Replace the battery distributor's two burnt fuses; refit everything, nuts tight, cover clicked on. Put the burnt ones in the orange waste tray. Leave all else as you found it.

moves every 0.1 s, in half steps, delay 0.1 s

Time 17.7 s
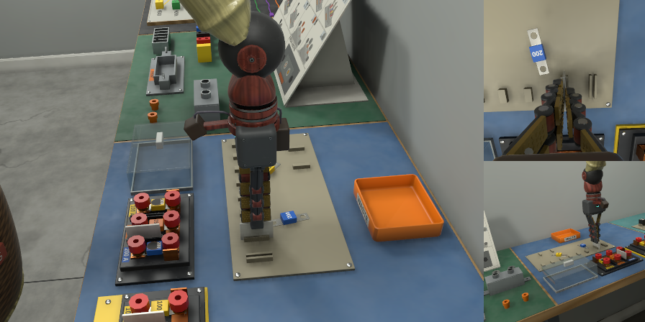C535 R501634405500600501508501400001e433484403

hold
hold
hold
R498498500500500500510
R498498500500500500508
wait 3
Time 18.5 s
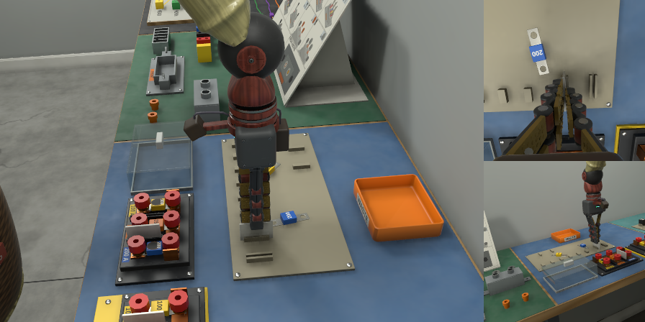C535 R500634405500600501508501400006e433484403

hold
R496496497
hold
hold
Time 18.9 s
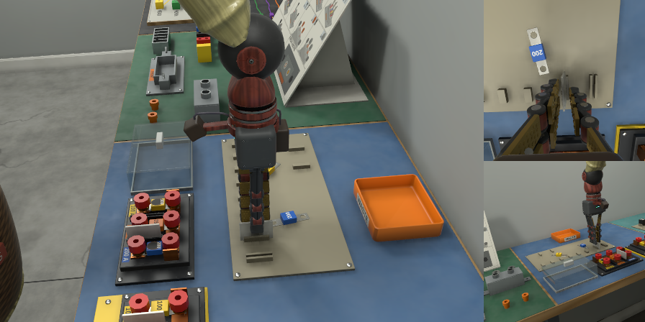C535 R500634405500600501508501400014e433484403

hold
R494476497
R486458498
R462452496
R434462494
